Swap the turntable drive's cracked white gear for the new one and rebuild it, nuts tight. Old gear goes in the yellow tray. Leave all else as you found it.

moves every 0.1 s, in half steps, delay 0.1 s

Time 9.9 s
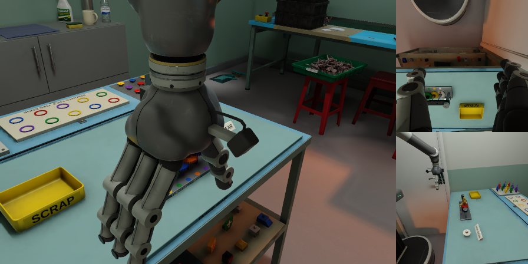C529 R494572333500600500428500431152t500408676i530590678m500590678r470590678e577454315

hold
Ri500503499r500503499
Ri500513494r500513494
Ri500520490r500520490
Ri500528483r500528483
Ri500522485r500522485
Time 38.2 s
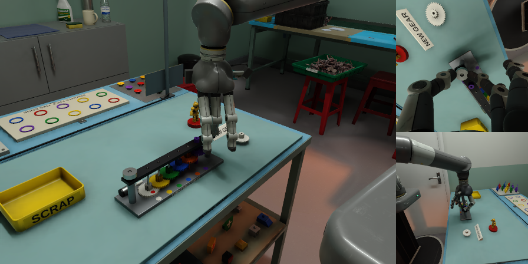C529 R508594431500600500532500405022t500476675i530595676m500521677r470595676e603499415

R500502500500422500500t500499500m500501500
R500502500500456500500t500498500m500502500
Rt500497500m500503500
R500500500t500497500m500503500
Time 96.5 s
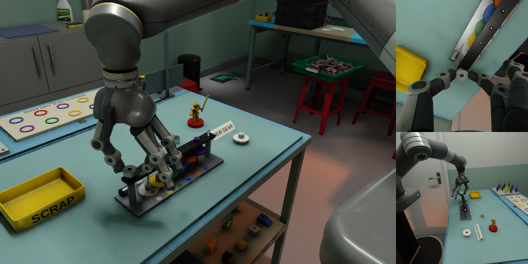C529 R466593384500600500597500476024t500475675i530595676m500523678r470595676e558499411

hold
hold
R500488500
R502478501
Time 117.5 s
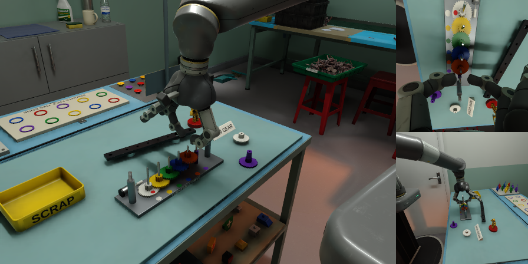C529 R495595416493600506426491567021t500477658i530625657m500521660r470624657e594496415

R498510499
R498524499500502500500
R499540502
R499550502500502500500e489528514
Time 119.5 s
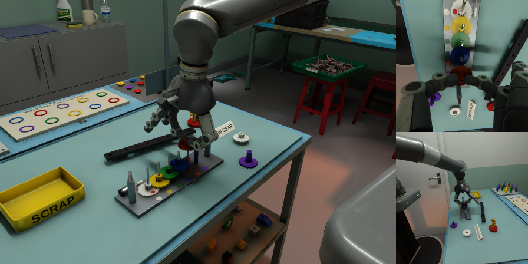C529 R495596417493600506426491567009t500482657i530609670m500514660r470607670e593496415

R515474495500474500500i500505497r500492504
R529492492498450499500t500506497m500491495
R541498488500424500500r500496502e547504496
R548500483500414500500m500491496r500496501e554510496
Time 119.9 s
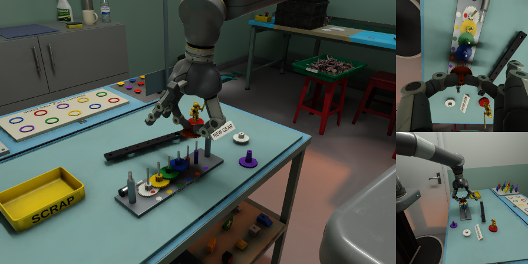C529 R498589415492600504414491550009t500482657i530605672m500514660r470598675e599493412

R551502482500412500500m500492496r500497501e551510494
R548504483501412498500e547508492
R547506485501412498500e540508492
R544526485498414499500e534516498
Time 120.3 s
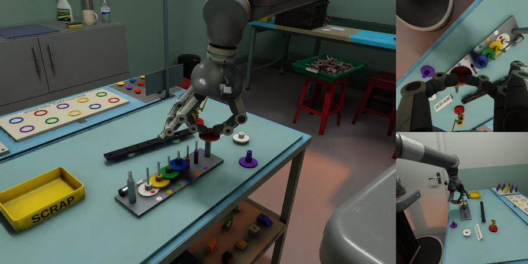C529 R509589411491600499402491485008t500482657i530607671m500514660r470594676e611495411

R544556485498416499500e526528507
R536580487500432500500e512536515
R521592492500460500500e496540521
R509588496501482498500e487540525
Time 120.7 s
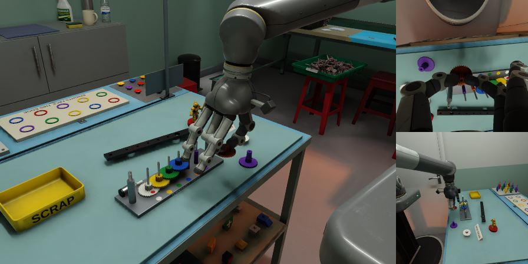C529 R518600408493600494427491432008t500482657i530607671m500514660r470594676e617500412

R503572499e485536521
R500548500
R500526500
R498510499
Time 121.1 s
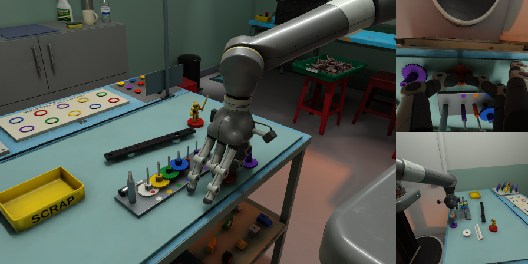C529 R520616408495600493433492426008t500482657i530607671m500514660r470594676e614508416

Rt500503498m500495498
hold
R500500500500500500500
hold
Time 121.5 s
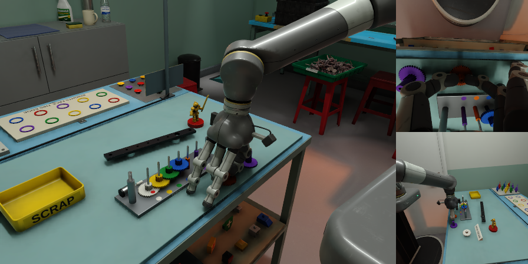C529 R519617408494600493433491426009t500482657i530607671m500514660r470594676e614509417

R500500500500498500500t500502499m500497499
R500500500500496500500t500501500m500499500
R500496500t500498500m500501500
R500488500501502498500t500497500m500503500
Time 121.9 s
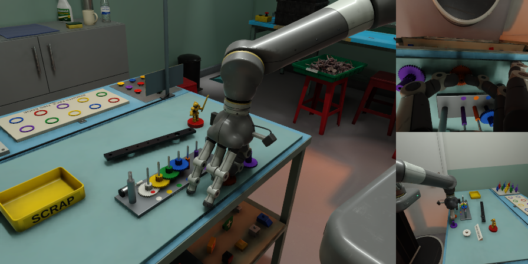C529 R519617408494600493434491425010t500482657i530607671m500515660r470594676e614509417

R500468500501504498500t500496500m500504500
R498442499500504500500t500496500e512472484
R492422502500514500500t500498500i500506495m500504500r500511494e512468481
R480418502500534500500i500511491r500520489
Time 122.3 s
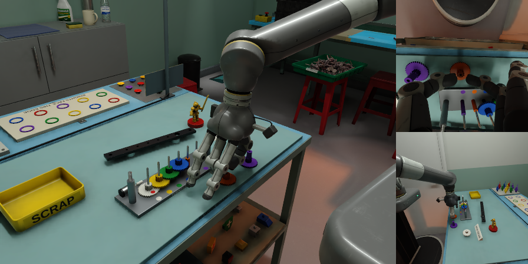C529 R519610408494600494433491427017t500478657i530607671m500518661r470594676e615505414

R463434503500556500500i500509493r500520489
R450460504498574499500i500509493r500515490e465484504
R444484503498582499500i500514488r500511491e452496513
R443496505500584500500r500508493e449498513
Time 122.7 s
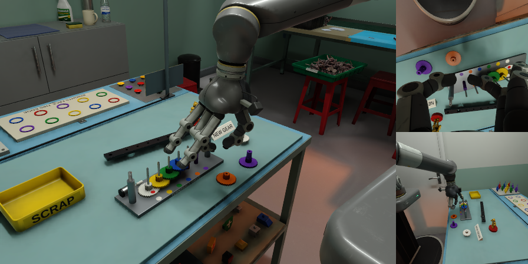C529 R512596408492600497409492458021t500477657i530612667m500521661r470616665e612498412

R444498503500584500500r500506495e446498511
R444500503499586502500i500509492e444498510
R445500506502584501500i500508493r500502499e444498507
R447500505502580501500i500505496e442500506
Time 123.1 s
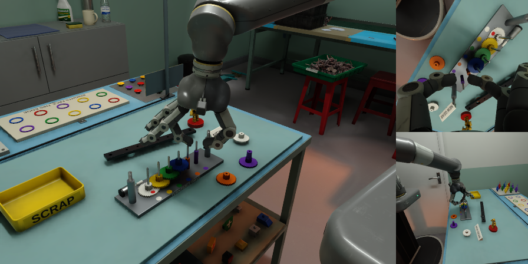C529 R499596409492600501403492522021t500477657i530620661m500521661r470624658e599498415

R457500501500566500500i500503497e453500504
R473500502501542503500
R487500502501520503500
hold
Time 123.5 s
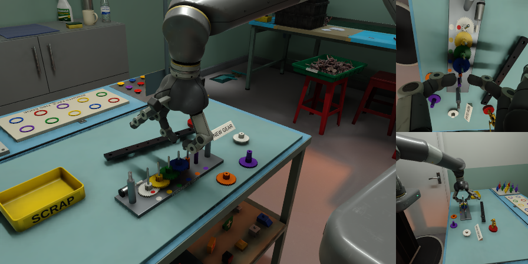C529 R490596410494600505424492565021t500477657i530625657m500521661r470625657e589498416

R500500500500500500500
hold
hold
R500506500500500500500
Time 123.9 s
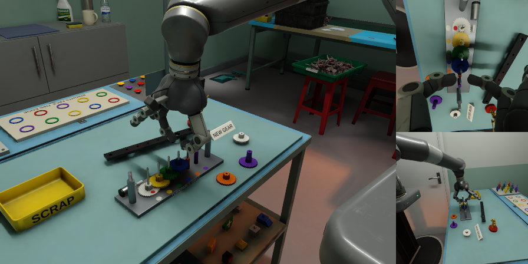C529 R490596410494600506426491567021t500477657i530625656m500521661r470625657e588498416

R497518501500502500500
R497536501
R497548501500502500500
R500546500e492528514
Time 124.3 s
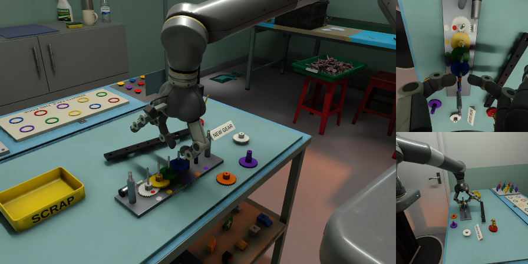C529 R489601410494600506427492568021t500477657i530625656m500521661r470625657e587500417

R500538500e495524511
R502524501e496516507
R500512500t500504501m500495500
Rt500505501m500494500
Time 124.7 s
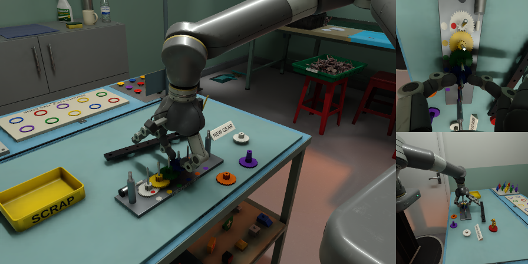C529 R489608411494600506427492568021t500477657i530625656m500521661r470625657e585504419

R501500498500496500500
R500500500t500504500m500496500
Rt500501498i500499501m500495497
R500500500t500506495i500493506m500487492r500496503
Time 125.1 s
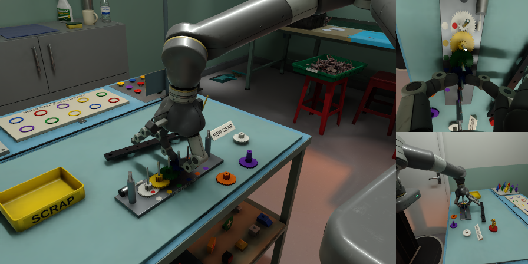C529 R489609410494600506426492567011t500481658i530625656m500516661r470625657e585505419

Rt500511492m500480487r500492506
Rt500510494i500493506m500483490r500493506
R500494500t500511495i500492506m500482491r500492506
R500484500t500508497i500492506m500487494r500492506
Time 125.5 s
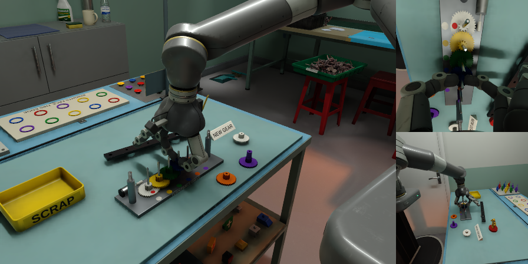C529 R489609410494600506426492567008t500482656i530618663m500513659r470618663e585505419

R500462500t500504499i500492506m500493498r500492506
R500442500t500503499i500492505m500494498r500492505
R500436500t500502499i500492505m500495498r500492505e514470485
R500442500i500492504m500496498r500493504e513476487
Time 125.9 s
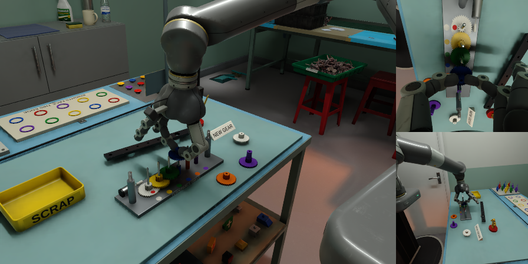C529 R489599410494600506426491567009t500482658i530608670m500514660r470608670e587500417

R502464501i500493504r500493504e508484491
R502486497500496500500t500502499m500497498e505492496
R506498490500478500500i500498501r500499500e509500501
R514500481500456500500i500502499r500502498e516500501
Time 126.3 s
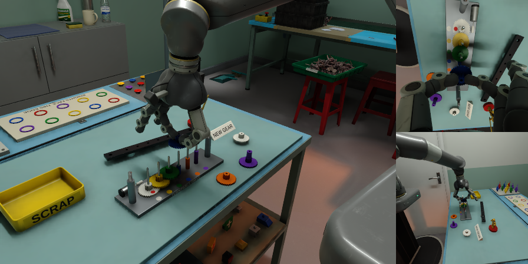C529 R490593410493600506424491564010t500481657i530600674m500514660r470600674e589496415

R522500472500434500500i500503498m500496498r500503498e524500499
R526500462500418500500t500503499i500500499m500494497r500499500e529502499
R527500460500412500500t500504498i500497501m500492496r500496502e529504499
R529500461500410500500t500505498i500495502r500495503e527504498
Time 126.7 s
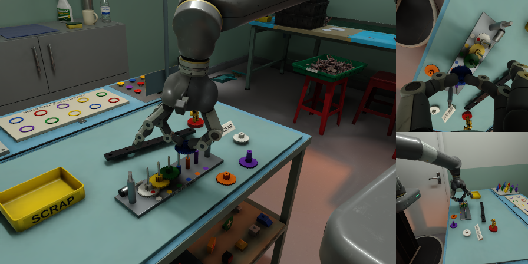C529 R494593403491600502402491516010t500481658i530601673m500514660r470601673e594497415

R529502461500410500500i500496502m500491495r500495502e522506499
R527506460498412499500t500506497i500496502m500490495r500496502e516506501
R524528461499418497500m500491495e505514508
R521552466501426498500i500498501m500490495
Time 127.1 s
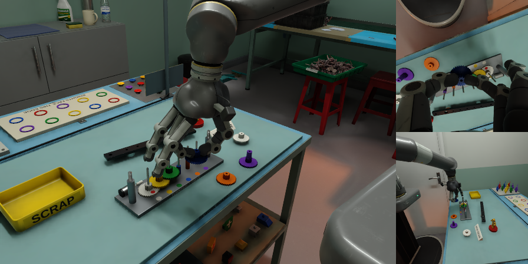C529 R501594394492600496413491451009t500482657i530596675m500514660r470596676e599497415

R514574478500450500500
R508584491500476500500m500491496e483542523
R504576498500492500500
R501560498
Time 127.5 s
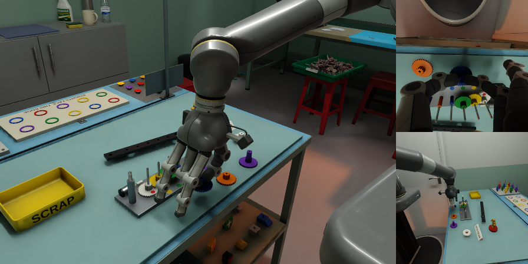C529 R504611390495600494433492426009t500482657i530595676m500514660r470595676e597504418

R500536500t500505498
R500516500m500492496
R500504500t500504499m500493497r500499500
Rt500503499m500495497
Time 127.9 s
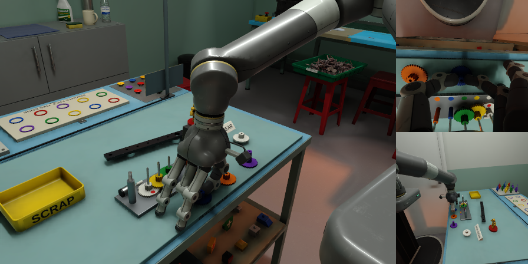C529 R503617390494600494433491426009t500482657i530595676m500514660r470595676e594509421

R500500500500500500500r500501500
Ri500501500m500495498
Rt500502499m500496498r500501500
R500500500500498500500t500501500m500498500r500499500
R500498500500496500500t500499500i500499500m500501500
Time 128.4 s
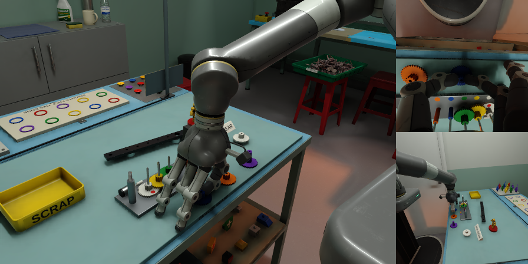C529 R503617390494600493433491426009t500481658i530596676m500514660r470596676e594509421

R500492500t500498500m500502500
R500478500500502500500t500496499m500503499
R500450500t500495499m500504499e515476488
R500424500500504500500t500496500i500514493m500505500r500514493e521466482
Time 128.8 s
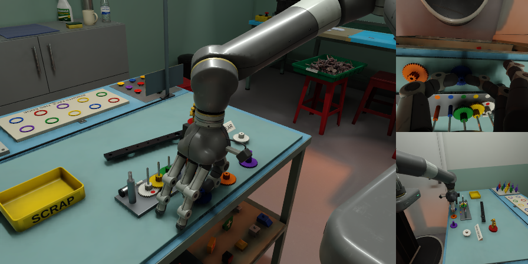C529 R503615390494600493434491425014t500479658i530595676m500516660r470595676e595507420

R495416504500516500500t500499500i500520489r500520489e517462480
R486424510500534500500m500502500r500520488e509464482
R474452519498558499500i500516489r500516489e492478490
R465478525498578499500i500511491r500511491e478490498
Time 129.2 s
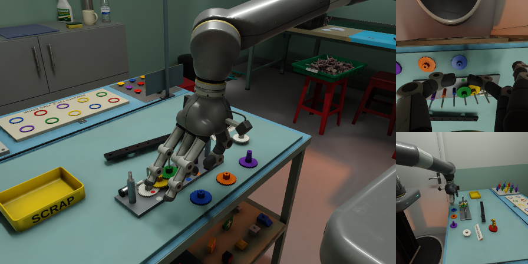C529 R502598391493600495425491435021t500476657i530612667m500521660r470613667e599500416

R461494528500588500500i500508493r500507494e471498501
R461498528500592500500i500503497e467498500
R461500528500592500500i500503497r500502498e464498501
R461500528500590500500i500503497e461498502
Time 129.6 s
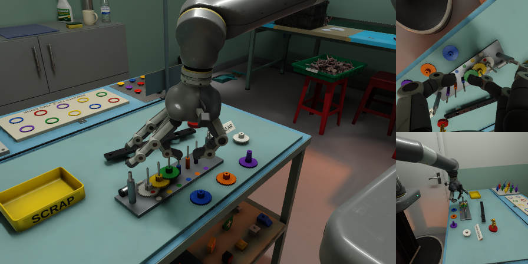C529 R494596397491600499401491494021t500477657i530619662m500521660r470623658e593498416

R463500526500586500500i500503497e461500502
R466500524502578501500i500503497e462500500
R478500517502556501500i500507494e475500499
R488498509502532501500e487500499
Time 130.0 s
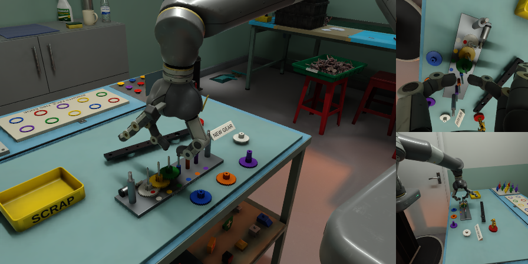C529 R486596403493600504417492555021t500477657i530618663m500521660r470624657e584498416

R495498504i500508493e496500500
R499500502500502500500i500503497
hold
hold
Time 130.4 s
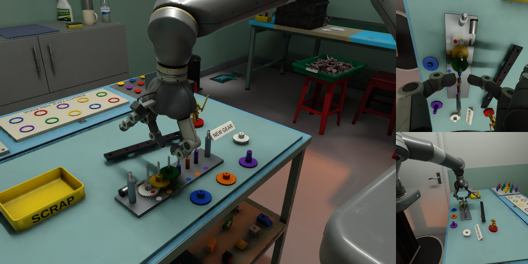C529 R484596404494600506426491567021t500477657i530625657m500521660r470624657e582498416

R500508500
R498520499500502500500
R497540501
R499554502500502500500
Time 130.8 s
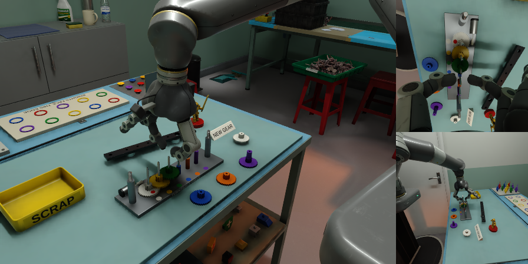C529 R484598404494600506427492567021t500477657i530625657m500521660r470624657e581499416

R500554500
R500544500e494528513
R500528500
R500514500t500504501m500496500
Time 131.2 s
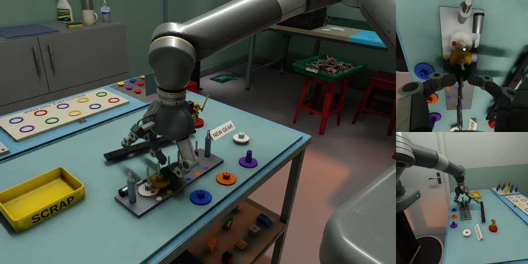C529 R484609404494600506427492568021t500477657i530625657m500521660r470624657e579505419

R500504500502498501500t500505501m500495500
R500500500502496501500m500495500
Rt500504500m500496500
R500500500t500500499m500498499
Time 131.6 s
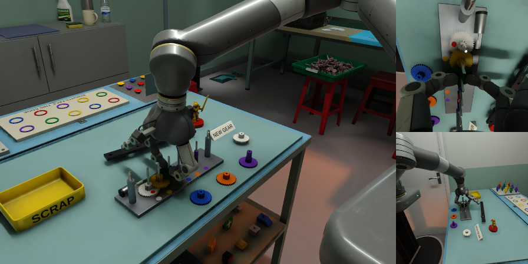C529 R484611405494600506426491567013t500481658i530625657m500517660r470624657e579506419

Rt500505496i500495504m500490494r500496504
Rt500510493i500493506m500482489r500493506
Rt500512493i500493506m500480488r500493506
R500494500i500492506m500482490r500492506
